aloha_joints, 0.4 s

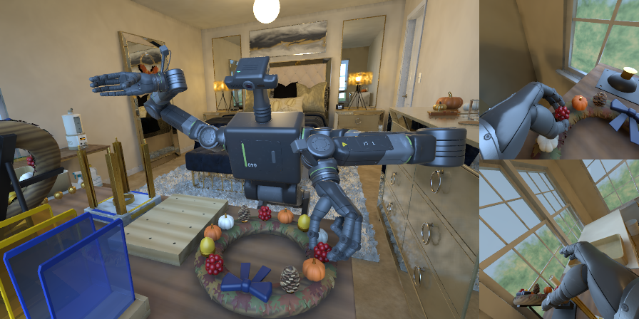R joints 41 114 31 136 59 -92 152, 431 -382 396, 98 2 -18, 5 -99 15, 96, tips 15 -12 123, 21 106 124, 4 106 125, -13 107 122, -28 104 102. L joints 121 59 -96 129 48 -92 142, 566 246 57, 50 -28 -82, -49 -87 -1, 27, tips 16 -25 124, 24 -66 125, 6 -66 125, -10 -43 56, -22 -42 51. Torso joints 95. Base. Camera 992 247 357, -89 -36 -27, -36 93 -4
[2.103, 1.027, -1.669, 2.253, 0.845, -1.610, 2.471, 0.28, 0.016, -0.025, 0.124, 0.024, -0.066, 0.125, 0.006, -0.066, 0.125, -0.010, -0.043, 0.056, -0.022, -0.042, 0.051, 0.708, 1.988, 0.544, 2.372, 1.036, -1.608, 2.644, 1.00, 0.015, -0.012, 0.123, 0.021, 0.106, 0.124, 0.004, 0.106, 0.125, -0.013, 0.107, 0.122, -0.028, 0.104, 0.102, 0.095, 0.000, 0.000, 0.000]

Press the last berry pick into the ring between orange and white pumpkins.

[2.163, 1.024, -1.608, 2.227, 0.941, -1.651, 2.407, 0.32, 0.016, -0.022, 0.124, 0.024, -0.069, 0.126, 0.006, -0.069, 0.125, -0.011, -0.043, 0.056, -0.022, -0.042, 0.051, 0.710, 1.987, 0.544, 2.373, 1.037, -1.610, 2.643, 1.00, 0.015, -0.012, 0.123, 0.021, 0.106, 0.124, 0.004, 0.106, 0.125, -0.013, 0.107, 0.122, -0.028, 0.104, 0.102, 0.095, 0.000, 0.000, 0.000]
